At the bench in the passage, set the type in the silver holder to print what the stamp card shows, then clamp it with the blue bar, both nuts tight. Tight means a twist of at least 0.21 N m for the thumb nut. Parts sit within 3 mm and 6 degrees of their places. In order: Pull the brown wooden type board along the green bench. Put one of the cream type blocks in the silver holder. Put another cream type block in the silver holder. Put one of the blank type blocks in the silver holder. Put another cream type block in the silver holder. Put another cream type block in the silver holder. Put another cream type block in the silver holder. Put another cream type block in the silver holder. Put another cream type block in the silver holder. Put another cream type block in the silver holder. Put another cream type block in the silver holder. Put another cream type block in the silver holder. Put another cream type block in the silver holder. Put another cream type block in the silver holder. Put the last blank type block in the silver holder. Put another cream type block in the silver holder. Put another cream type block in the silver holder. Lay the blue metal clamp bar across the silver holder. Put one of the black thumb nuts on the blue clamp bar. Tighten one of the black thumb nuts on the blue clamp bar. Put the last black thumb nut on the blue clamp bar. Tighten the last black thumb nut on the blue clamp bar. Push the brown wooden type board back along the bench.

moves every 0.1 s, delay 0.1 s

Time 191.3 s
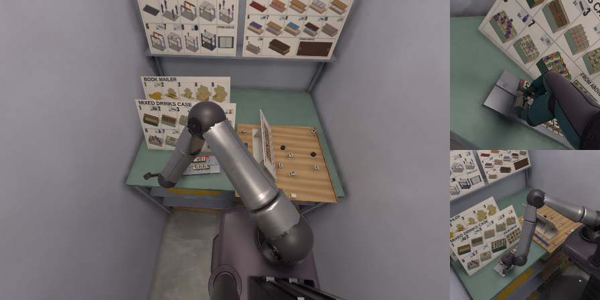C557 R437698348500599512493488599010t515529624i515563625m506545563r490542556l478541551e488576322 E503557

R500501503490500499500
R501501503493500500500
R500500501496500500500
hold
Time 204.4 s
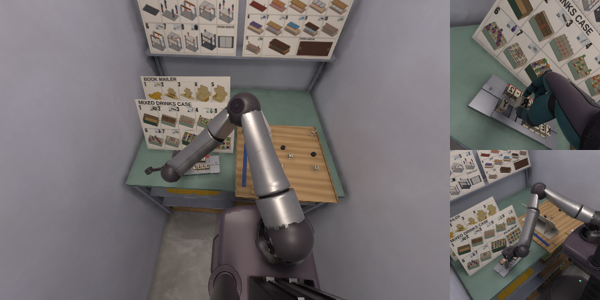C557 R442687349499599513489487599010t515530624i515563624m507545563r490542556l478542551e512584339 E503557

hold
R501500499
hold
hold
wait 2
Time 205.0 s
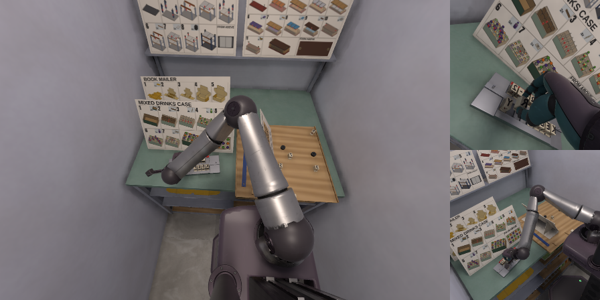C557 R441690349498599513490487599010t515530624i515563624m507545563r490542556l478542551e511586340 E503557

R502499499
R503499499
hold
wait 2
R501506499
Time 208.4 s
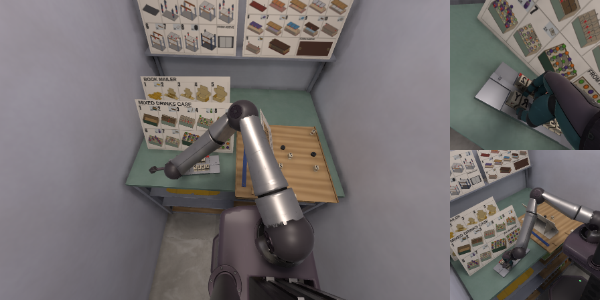C557 R441699349500600499490501599013t514528623i515566625m507545563r490543556l478542551e513592342 E503557

R502485499t500498500i500502500
R503471499500503500500
R508459497500508500500t500497500m500500502r500499501l500499501
R522450491500518500500i500502500m500499506r500500503l501497503
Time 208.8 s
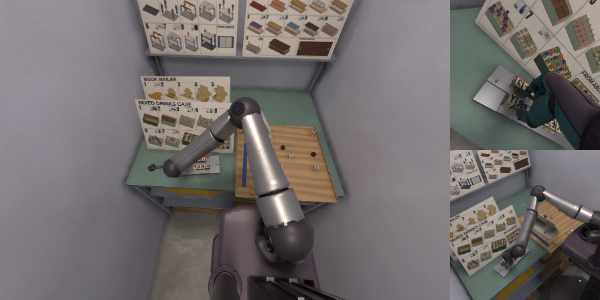C557 R442693349500600499492501600015t514526623i515568625m507545563r490543556l478542551e515589342 E503557

R538449485500527500500t501498501r500499504l500499504
R554456480500533499500t501498501m499500506r500499503l500499503e523468492
R564466477500535499500m499500506r500497504l501500505e527473493
R570476475500537499500r500498504e529478495
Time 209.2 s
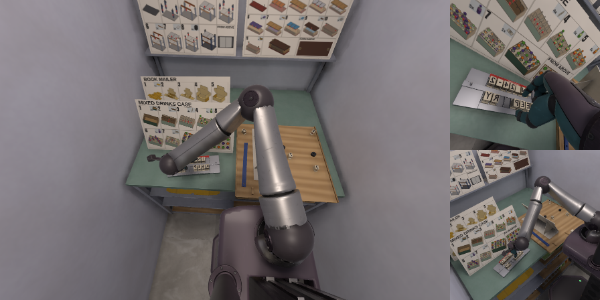C557 R455676344499600499523501597019t515524624i515570625m506544570r490541560l478540555e521576339 E503557

R572482474500537499500l501500504e530480494
R573486474500538499500r500500502l500500502e531482494
R573490474499538499500r500500502e535484494
R572492474499539499500e537486493
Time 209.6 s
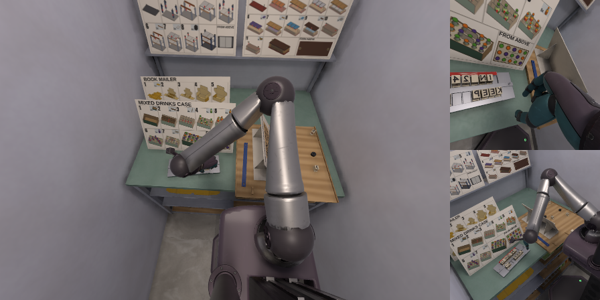C557 R480670336499600500563501578019t515523624i516570625m506543574r490540564l479539559e531569337 E503557

R572495475499540499500e540488492
R572499477499540499500r500501501e543490490
R573503478499539499500e547491488
R575508480499535499500e551493486
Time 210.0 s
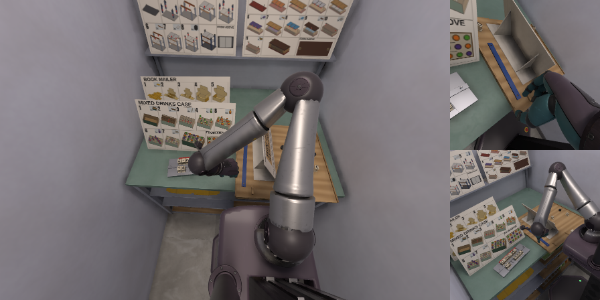C557 R505669328499600499592501540019t515523624i516570625m506543574r490540566l479539559e545564334 E503557

R577513481500530499500e553494483
R578517483500523499500e553496480
R577519484500517499500e552497476
R577521484500512499500e551497473
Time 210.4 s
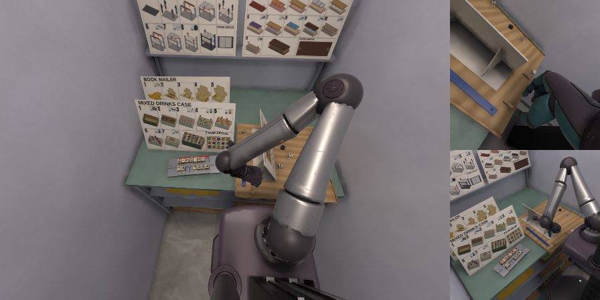C557 R531674323500600499600500507019t515523624i516570625m506543574r490540566l479539559e563561328 E503557

R576521485500509499500e549498470
R576522485500506500500e547499466
R574522486500505500500e544500465
R569521486e538501466
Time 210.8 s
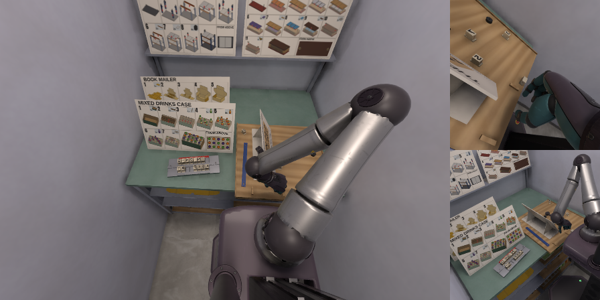C557 R558682318499600499600501496019t515523624i516570625m506543574r490540566l479539559e581561318 E503557

R561518488501503499500e532502469
R551515490501502499500
R541512492501502499500
R528509494
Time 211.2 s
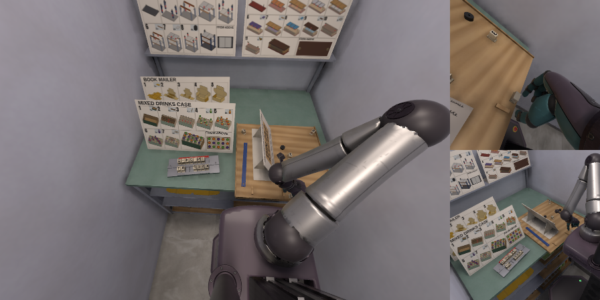C557 R578688314499600500600501492019t515523624i516570625m506543574r490540566l479539559e593561306 E503557

R518506496500501499500
R509503498
hold
hold
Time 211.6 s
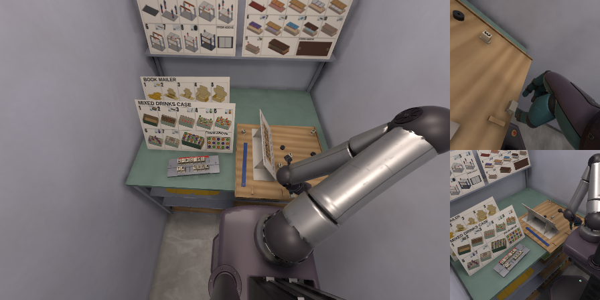C557 R585690313500600500600500491019t515523624i516570625m506543574r490540566l479539559e597562303 E503557

hold
hold
hold
R499500499
R498500499
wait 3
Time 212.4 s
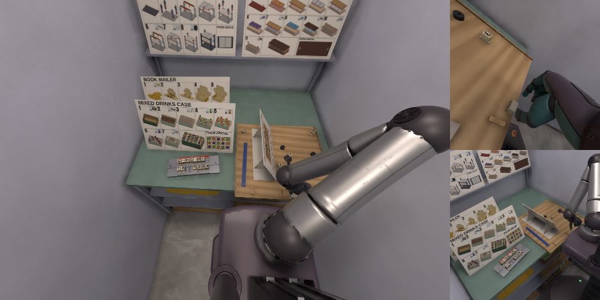C557 R585690313500600500600500491019t515523624i516570625m506543574r490540566l479539559e597562303 E503557

R500508500
R500517501501501501500
R499523501
R500523501e511528512
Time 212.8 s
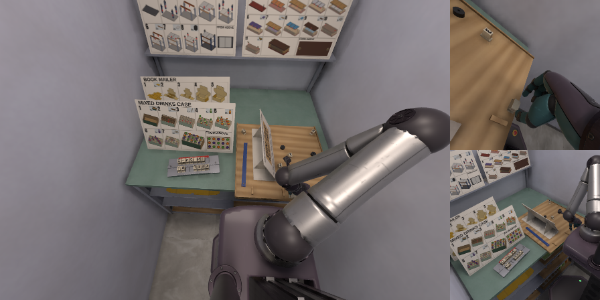C557 R585694314500600500600500491019t515523624i516570625m506543574r490540566l479539559e598565305 E503557

R500518499e509523510
R500513499e506517507
R499507499e503509504
hold
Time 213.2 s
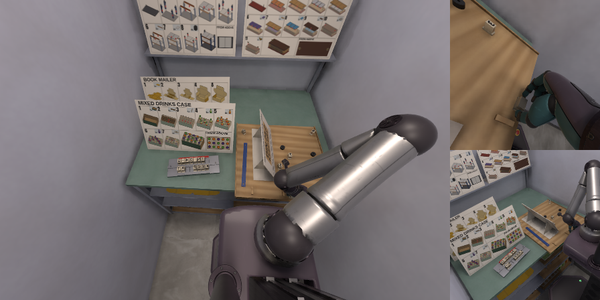C557 R585701314499600500600501490019t515523624i516570625m506543574r490540566l479539559e601573309 E503557

hold
R500500499
Rt500505500i500490500
hold
Rt500505500i500495500
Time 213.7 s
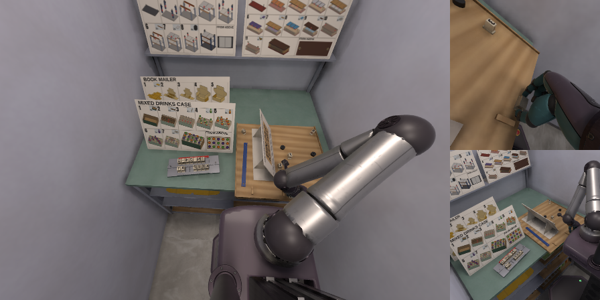C557 R584701314499600500600501490014t515525624i515566625m506543574r490540566l479539559e601574309 E503557

Rt500501500
Rt501507498i501493498r500500499
Rt501514496i502485495m500500497r500500497l500500497
Rt502518494i503481493l501500497
Rm500500497r500500497
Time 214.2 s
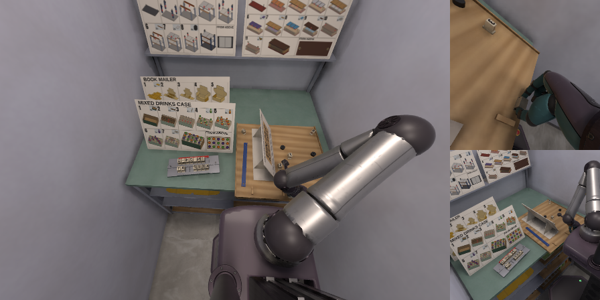C557 R585701314499600500600501490010t515528624i516562625m506544573r490540565l479539559e601574309 E503557

R500497499t502518495i503482494m500500497r500500497l501501498
R500493499m500500497l500500498
R499487499m500500497r500500497l500500498
R499481499t501518495m500500497r500500497l500500498
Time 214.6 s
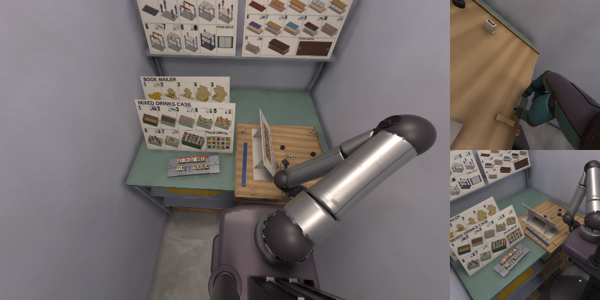C557 R585700314499600500600501490010t515528624i516562625m506544569r490540561l479540555e601573309 E503557

R499477499
R500476499m500500497r500501497l500501498
R500481499
R500489499t502518495m500500497l500501498
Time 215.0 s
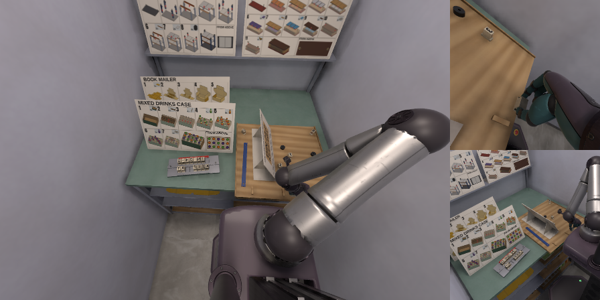C557 R584693314499600500600501490010t515529624i516562625m506544566r490541558l479540553e598565305 E503557

Rm500501498r499501499
hold
hold
R495498500500501500500r500502499l500501500e501501502
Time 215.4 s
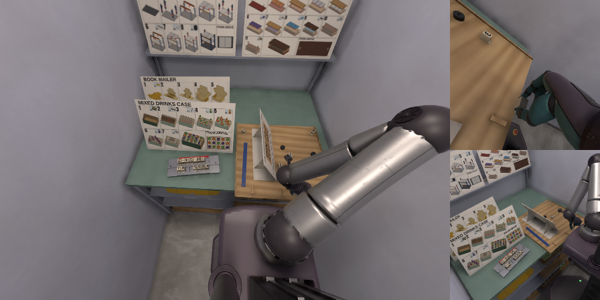C557 R584690314499600500600501490010t515529624i516562625m506545563r490542556l478541551e596561303 E503557

R488496500500503500500e498501505
R476492502500506500500e492501512
R463489503500508501500e486500518
R449485505500511501500e479500525
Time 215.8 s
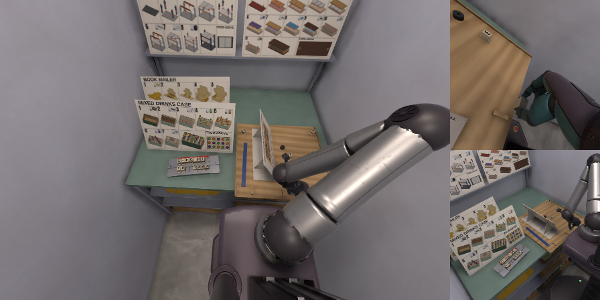C557 R579689314499600500599501486010t515529624i516562625m506545563r490543556l478542551e595562305 E503557

R438483506500514501500e475502531
R432481507499516501500e470504533
R428480508499517502500e468505533
R427480508500518502500e467507532
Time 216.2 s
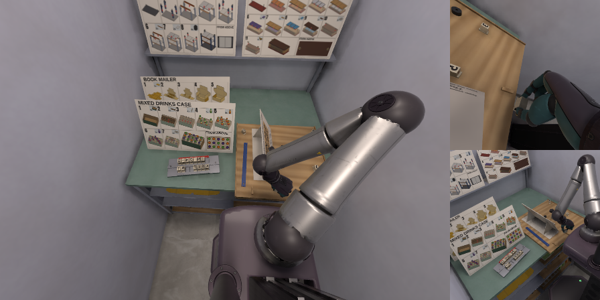C557 R558683317499600501595501469010t515529624i516562625m506545563r490543556l478542551e587562314 E503557

R427481508500520502500
R427482509500522501500
R427484511500524501500
R427487514500526501500
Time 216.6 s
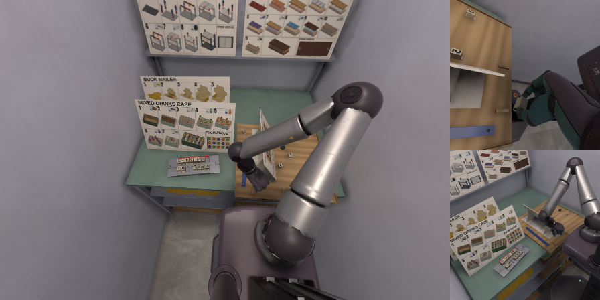C557 R533676320498600501585503447010t515529624i516562625m506545563r490543556l478542551e575565325 E503557

R428490517500528502500e465517525
R429494521500529502500e467520524
R430498524501528503500t503518495e467523523
R430502527502526503500
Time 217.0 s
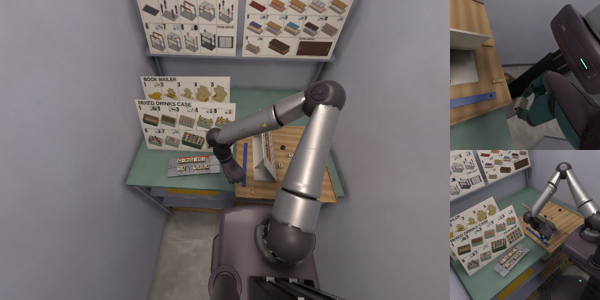C557 R508673326497600502563503422010t515529624i516562625m506545563r490543556l478542551e562570334 E503557

R431505528503524504500
R432508529503523504500
R433510530504522504500
R435514530504521504500
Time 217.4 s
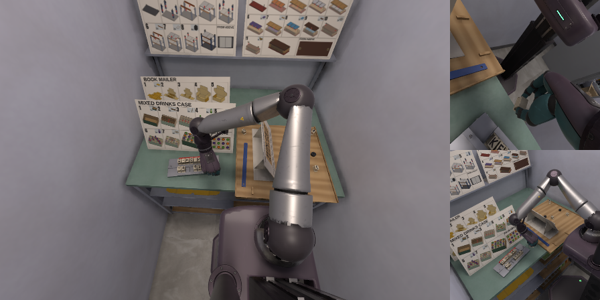C557 R483675335495600506538507408010t516529624i516562625m506545563r490543556l478542551e549577341 E503557

R437517529505519504500
R444520526505517503500
R452522523504515503500
R465524518504512502500
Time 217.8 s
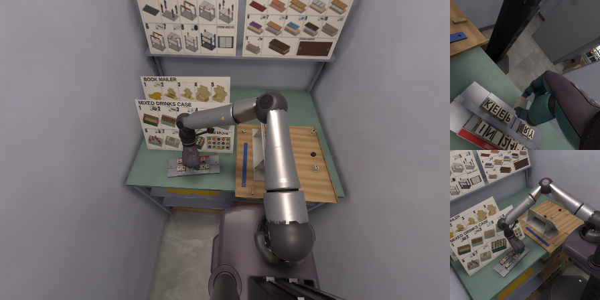C557 R461680345494599511516512402010t516529624i516562625m506545563r490543556l478542551e534586344 E503557

R477525513503509502500
R488521507502506501500
R495515503
R499508501501502501500
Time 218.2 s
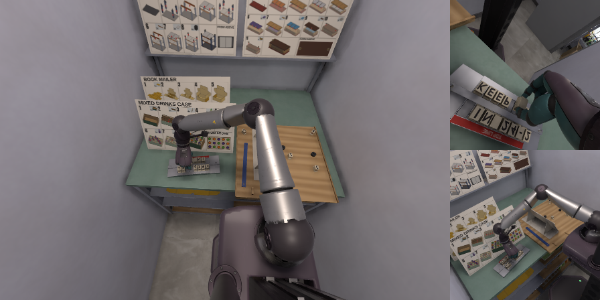C557 R453689349494599514506514401010t516529624i516562625m506545563r490543556l478542551e527594346 E503557

hold
hold
R501499499
hold
hold
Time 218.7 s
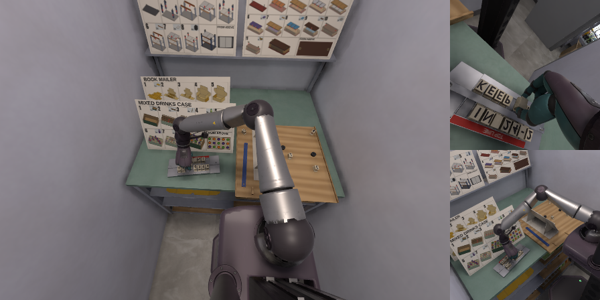C557 R452690349493599515504515401010t516529624i516562625m506545563r490543556l478542551e526595346 E503557

hold
R502499499
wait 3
R501506499499498497500
R501513499499497495500
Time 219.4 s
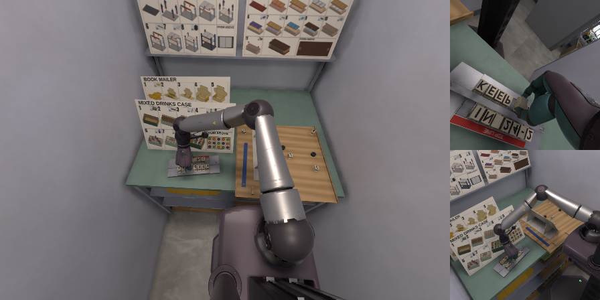C557 R453690349493599515504515401010t516529624i516562625m506545563r490543556l478542551e526595346 E503557

R501517499499497495500
R501515499
R502511499500500499500
R501508499
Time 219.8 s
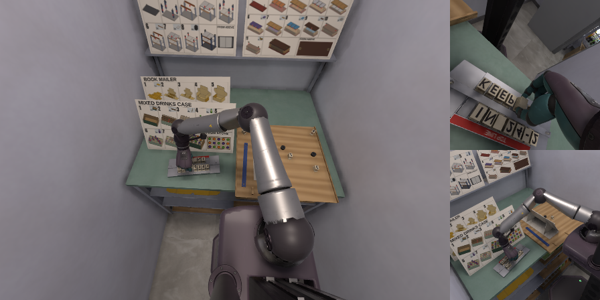C557 R453695349498599514508514401010t516529624i516562625m506545563r490543556l478542551e522599346 E503557

R501506499
R500505498
R501503497
R501501496
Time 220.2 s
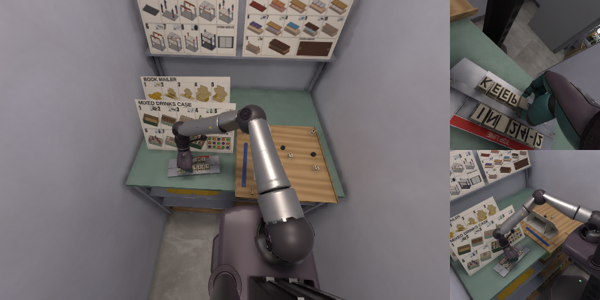C557 R453698349498599514508514401010t516529624i516562625m506545563r490543556l478542551e522600346 E503557

R501501498497500500500
R501501500494500500500
R501502502491500499500
R501502502490500499500
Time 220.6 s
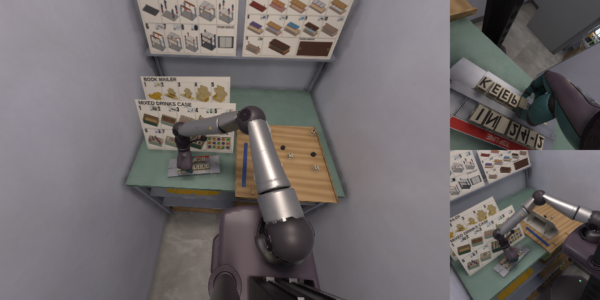C557 R453699349498599511508511401010t515528624i516561625m506545563r490543556l478542551e521602346 E503557

R501502502492500499500
R501501501495500500500
hold
R501499500499500500500
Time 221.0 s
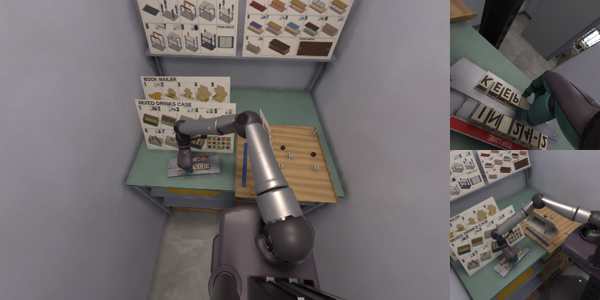C557 R453700349499600501508501400010t515528624i516561625m506545563r490543556l478542551e520607346 E503557

hold
hold
hold
Rt501509498i501491498
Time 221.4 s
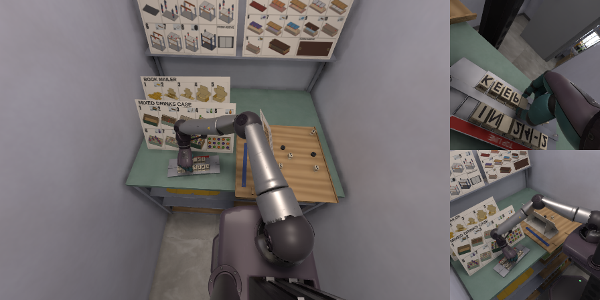C557 R453700350499600500508500400010t515528624i516562625m506545563r490543556l478542551e520608346 E503557

Rt499500500i500499500
Rt500498500i500502500
Rt500496500i500504500
hold
